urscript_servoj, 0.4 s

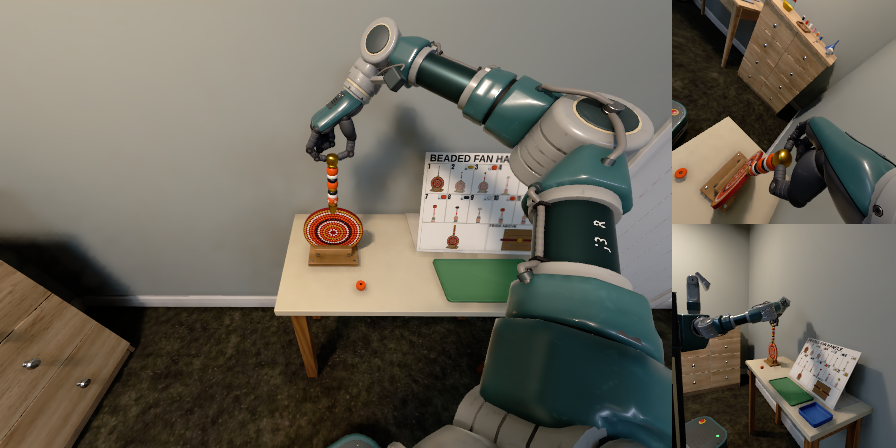R joints -60 128 74 74 135 -82 -55, 562 -231 314, 0 -1 -100, 22 98 -1, 12, tips 19 28 107, 18 64 108, 6 45 63, -10 42 56, -22 42 51. Torso joints 526. Base. Head -25 42. Camera 127 -40 554, 67 -31 -67, -42 -91 0
servoj([-1.0392, 2.2275, 1.2899, 1.2915, 2.3589, -1.4322, -0.9650])
rq_move(223)
set_thumb([0.019, 0.028, 0.107])
set_index([0.018, 0.064, 0.108])
set_middle([0.006, 0.045, 0.063])
set_ring([-0.010, 0.042, 0.056])
set_little([-0.022, 0.042, 0.051])
set_torso([0.526])
set_base([0.000, 0.000, 0.0000])
set_head([-0.4369, 0.7324])

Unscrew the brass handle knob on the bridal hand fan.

servoj([-1.1436, 2.5264, 1.2715, 0.8406, 2.4949, -1.9888, -1.7917])
rq_move(255)
set_thumb([0.017, 0.034, 0.104])
set_index([0.019, 0.057, 0.105])
set_middle([0.006, 0.045, 0.062])
set_ring([-0.011, 0.043, 0.056])
set_little([-0.021, 0.041, 0.052])
set_base([0.000, 0.000, -0.0002])
set_head([-0.4349, 0.7330])
